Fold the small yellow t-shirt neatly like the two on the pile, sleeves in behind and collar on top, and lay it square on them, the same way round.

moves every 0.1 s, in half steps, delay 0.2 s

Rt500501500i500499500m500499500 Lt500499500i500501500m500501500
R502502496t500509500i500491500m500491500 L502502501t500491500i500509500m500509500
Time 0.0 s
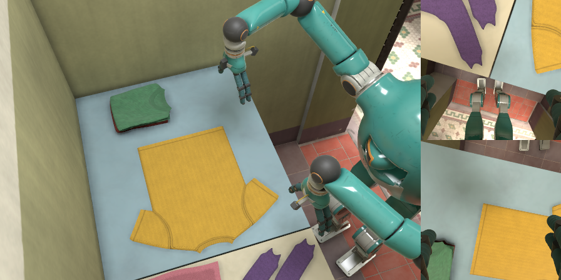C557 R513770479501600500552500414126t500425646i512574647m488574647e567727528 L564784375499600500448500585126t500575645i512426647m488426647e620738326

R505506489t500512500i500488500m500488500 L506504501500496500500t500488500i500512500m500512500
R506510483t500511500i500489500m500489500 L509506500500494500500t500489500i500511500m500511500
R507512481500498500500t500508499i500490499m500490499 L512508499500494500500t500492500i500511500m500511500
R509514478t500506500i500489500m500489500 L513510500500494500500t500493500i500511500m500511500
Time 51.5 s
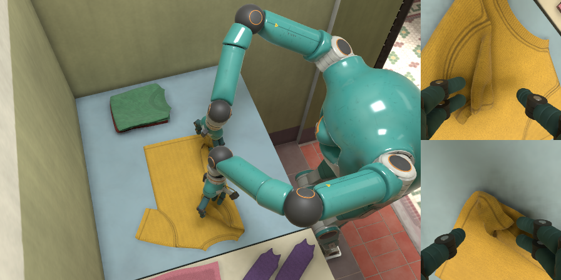C557 R490824459482597519567526431060t500461645i512538647m488538646e525726505 L492822394485597479441474423060t500539645i512462647m488463646e550740355

hold
hold
hold
hold
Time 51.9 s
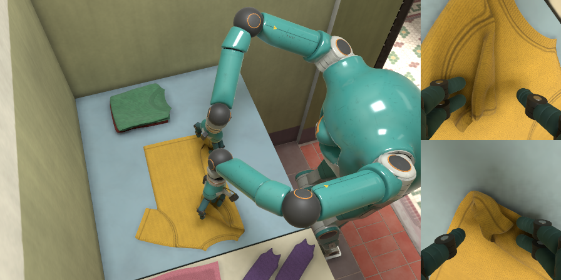C557 R490825459482597519567526431060t500461645i512538647m488538646e524727505 L492824394485597479441474423060t500539645i512462647m488463646e550740355

R496502503 L496502498
R494504508 L494506495
R489504513 L491508491
R488504514 L488506488
R488502516 L487502485
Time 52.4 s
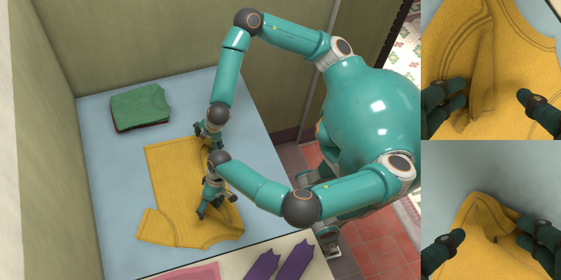C557 R489826460482597519567526431060t500461645i512538647m488538646e524727506 L491824393485597480441474423060t500539645i512462647m488463646e549741355

R487500518 L486500484
R485498522 L485500481
R485498522 L484498479
R483496521 L484498479
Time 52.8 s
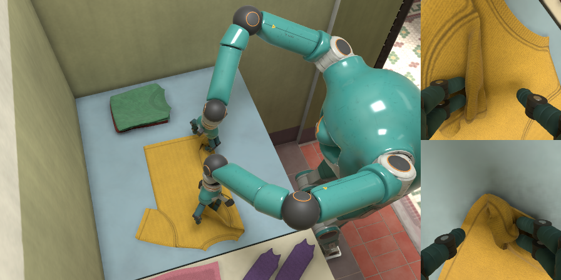C557 R486826464482597519567526431060t500461645i512538647m488538646e524728509 L488825390485597480441474423060t500539645i512462647m488463646e549742354

R484494519 L485496481
R488494516 L487496485
R488494514 L489496486
R489494513 L491498487
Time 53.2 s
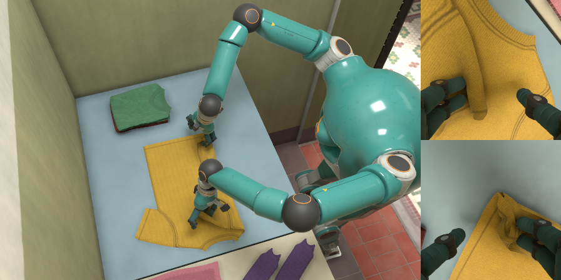C557 R482825468482597518567526431060t500461645i512538647m488538646e524728512 L485824386485597480441474423060t500539645i512462647m488463646e550743353

R494494508 L492498489
R496496503
R497498501
hold
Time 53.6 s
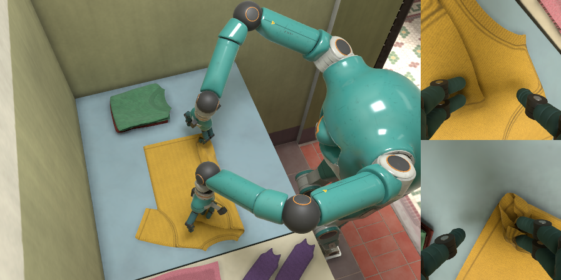C557 R481824470482597519567526431060t500461645i512538647m488538646e524728514 L483824384485597480441475423060t500539645i512462647m488463646e550744353

hold
R497502505 L496502496
R492504512 L490502493
R488504516 L487504489
R486506520 L485504486
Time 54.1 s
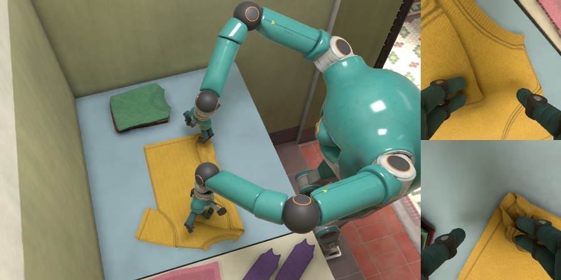C557 R480824472482597519567526431060t500461645i512538647m488538646e524729515 L482824383485597480441474423060t500539645i512462647m488463646e549744353

R484508523 L481504484
R482508527 L480502481
R480508531 L479500479499502502500
R481506533 L477496480
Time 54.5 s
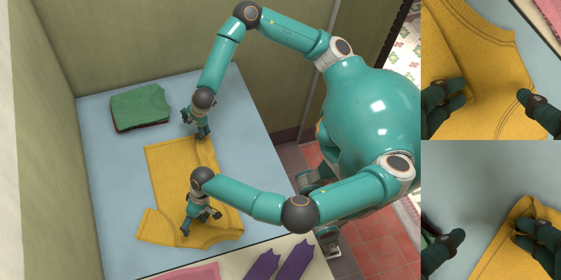C557 R476826477482597519567526431060t500461645i512538647m488538646e524730518 L478825379485597480441475423060t500539645i512462647m488463646e549746353

R481500533e501514530 L481492484500500500500
R482494531e503512530 L485488490
R491484522 L487480494
R497476510 L491474496
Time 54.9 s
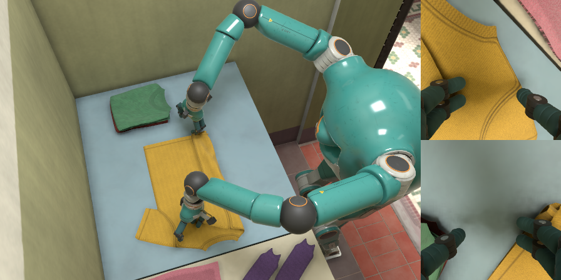C557 R472826484482597519567526431060t500461645i512538647m488538646e524733523 L474823376484597480441474424060t500539645i512462647m488463646e548747354

R501470503 L494468495
R502468501 L494468495
R502466501 L495468497
R502466501 L496470500
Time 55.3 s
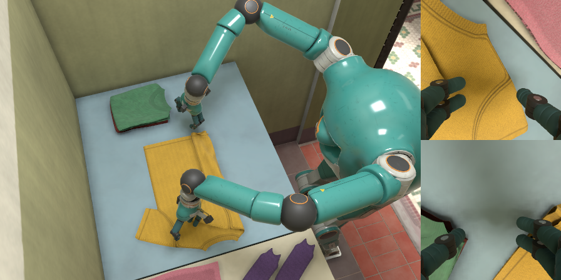C557 R472820485482597518567526431060t500461645i512538647m488538646e526730526 L473817375484597480441474424060t500539645i512462647m488463646e548745355

R502470501 L497474501
R500476500 L500478500
R500486500
L500496500
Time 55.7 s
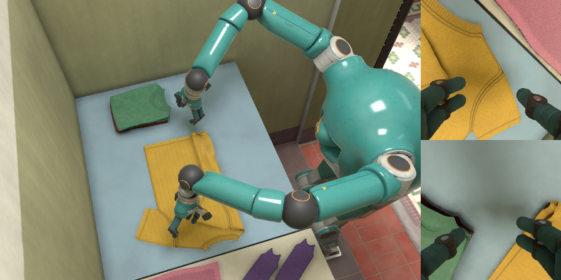C557 R472814485482597519567526431060t500461645i512538647m488538646e528728527 L472811375484597480441474424060t500539645i512462647m488463646e549743355

hold
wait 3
B502500501
B503500501
B504500501
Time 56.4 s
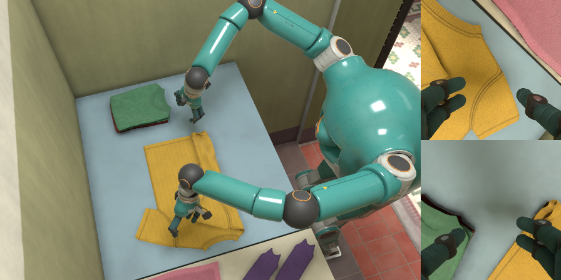C557 R472813485482597519567526431060t500461645i512538647m488538646e528727527 L472810375484597480441474424060t500539645i512462647m488463646e549742355

B505500501
B506500501
B507500501
B508500502
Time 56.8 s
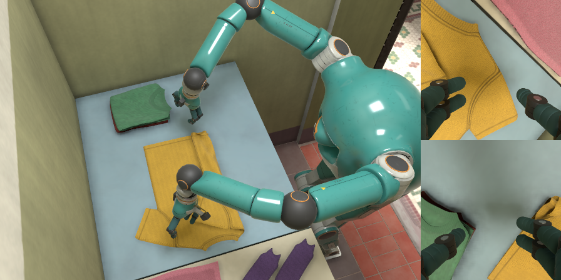C557 R470813484482597518567526431060t500461645i512538647m488538646e525727526 L470810374484597479441474423060t500539645i512462647m488463646e547742355

B508501502
B509501502
B509500502
B510500502
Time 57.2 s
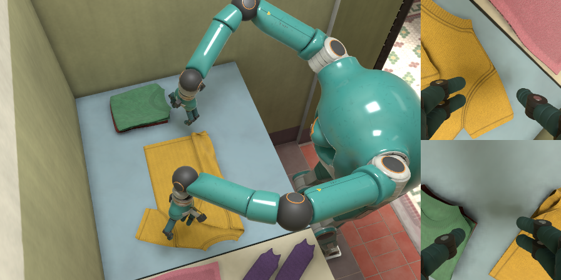C557 R467813483482597518568526431060t500461645i512538647m488538646e521727524 L467810372485597479442474423060t500539645i512462647m488463646e544742353

B510500502
B510500502
B510500502
L500500500 B511500502
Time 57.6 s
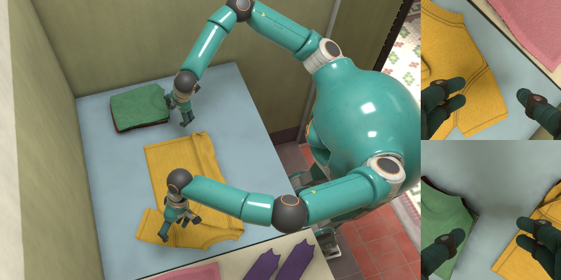C557 R462813481481597518568526432060t500461645i512538647m488538646e517727523 L464810370485597479442474423060t500539645i512462647m488463646e540742352

B511500503
B511500503
B510501502
B510501502
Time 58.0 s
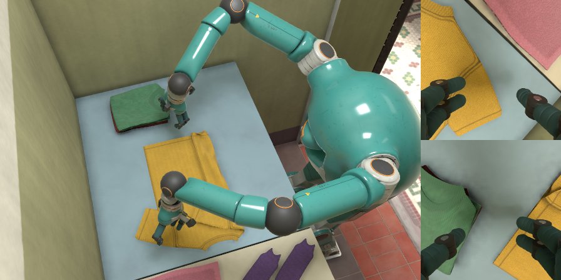C557 R457813479481597518569526432060t500461645i512538647m488538646e511727521 L460810368485597479443474422060t500539645i512462647m488463646e536742350

B509500502
B509500502
B509500502
B508500502
